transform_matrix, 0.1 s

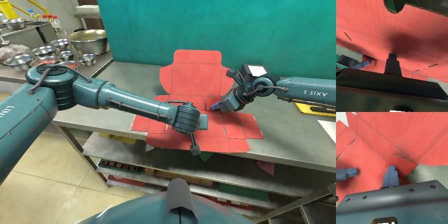R 565 -161 36, 38 49 -79, 80 -61 1, 0. L 479 -65 18, 61 -20 -76, 11 98 -18, 0. Base. Head 4 44. Camera 110 5 429, 72 5 -69, 6 -100 0
right matrix: 0.474 0.795 0.379 0.565 0.628 -0.606 0.487 -0.161 0.617 0.007 -0.787 0.036; gripper: 0.000
left matrix: -0.782 0.105 0.614 0.479 -0.028 0.979 -0.204 -0.065 -0.622 -0.177 -0.763 0.018; gripper: 0.000
base: 0.000 0.000 0.000
head: 0.063 0.763

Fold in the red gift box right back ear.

right matrix: 0.455 0.821 0.345 0.557 0.665 -0.571 0.482 -0.162 0.592 0.010 -0.806 0.038
left matrix: -0.794 0.102 0.600 0.471 -0.018 0.981 -0.191 -0.064 -0.608 -0.163 -0.777 0.022
